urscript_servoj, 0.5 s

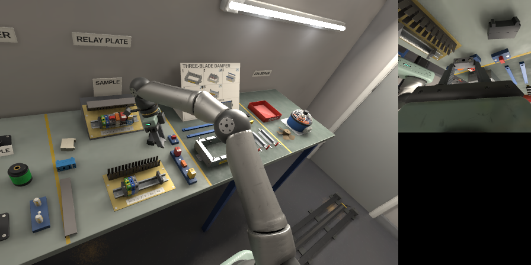R joints 8 56 36 60 -38 102 -32, 613 39 97, -39 -30 -87, 80 -57 -16, 49. Torso joints 476. Camera 95 368 696, 54 -55 -64, -51 -82 26
servoj([0.1386, 0.9700, 0.6369, 1.0494, -0.6551, 1.7754, -0.5535])
rq_move(142)
set_torso([0.476])

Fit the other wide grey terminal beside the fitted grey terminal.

servoj([0.5943, 0.8012, 1.0289, 1.5896, -0.3894, 1.2204, -0.8079])
rq_move(163)
